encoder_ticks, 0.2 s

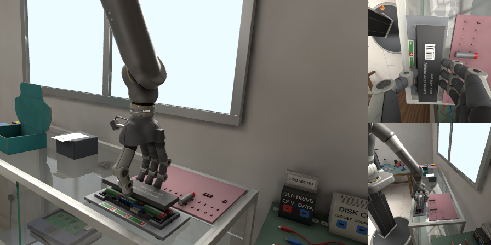R joints 4 30 23 122 -32 37 -6, 490 125 67, 1 0 -100, 85 52 1, 54, tips 0 -41 176, 30 36 178, 0 36 178, -30 36 178. Torso joints 897. Base. Camera 315 -473 352, 43 88 -19, 90 -42 8
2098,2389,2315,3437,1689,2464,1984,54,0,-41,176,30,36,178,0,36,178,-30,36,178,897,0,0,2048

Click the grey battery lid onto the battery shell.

2097,2392,2308,3454,1687,2447,1992,39,0,-38,175,30,34,177,0,36,178,-30,35,178,897,0,0,2048
